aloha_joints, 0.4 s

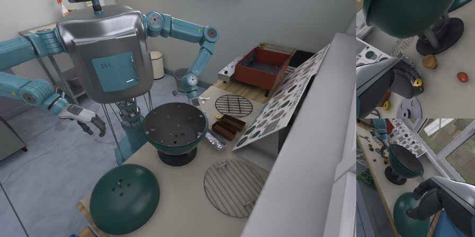R joints 105 54 -108 114 88 -35 3, 479 -139 1003, 6 8 -99, 54 84 10, 33, tips 15 23 124, 23 71 125, 7 71 125. L joints 46 72 -82 121 14 -50 78, 402 316 806, 0 0 -100, -100 0 0, 17, tips 16 -32 124, 24 -65 125, 7 -64 125. Torso joints 324. Base. Camera 1033 8 1492, -69 23 -68, 37 93 -5
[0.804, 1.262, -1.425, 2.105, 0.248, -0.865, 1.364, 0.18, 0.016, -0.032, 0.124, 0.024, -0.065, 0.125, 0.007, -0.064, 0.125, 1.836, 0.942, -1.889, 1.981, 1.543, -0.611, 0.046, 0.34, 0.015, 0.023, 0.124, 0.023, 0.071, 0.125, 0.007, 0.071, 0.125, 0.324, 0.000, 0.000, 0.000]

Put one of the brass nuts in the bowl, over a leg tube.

[0.845, 1.309, -1.393, 2.187, 0.327, -0.929, 1.340, 0.02, 0.017, -0.048, 0.119, 0.023, -0.057, 0.122, 0.006, -0.054, 0.121, 1.836, 0.943, -1.889, 1.982, 1.543, -0.611, 0.046, 0.34, 0.015, 0.023, 0.124, 0.023, 0.071, 0.125, 0.007, 0.071, 0.125, 0.324, 0.000, 0.000, 0.000]
